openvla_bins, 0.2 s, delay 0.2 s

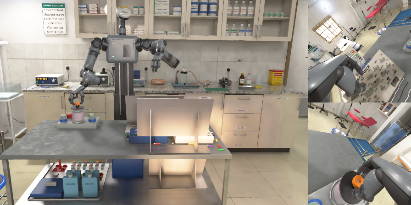R -576 3 1929, -2 97 23, -87 10 -49, 43, tips 17 17 123, 26 76 124, 6 77 125, -13 40 62. L 9 -245 1941, -1 97 23, 27 -22 94, 12, tips 17 -27 123, 25 -66 125, 6 -44 75, -13 -40 67. Base. Camera 656, 2 -97 -24

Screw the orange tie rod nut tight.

128 128 128 130 55 109 117 128 128 128 128 128 128 128 128 128 128 128 128 128 128 128 128 128 128 32 128 128 128 128 128 128 128 128 128 128 128 128 128 128 128
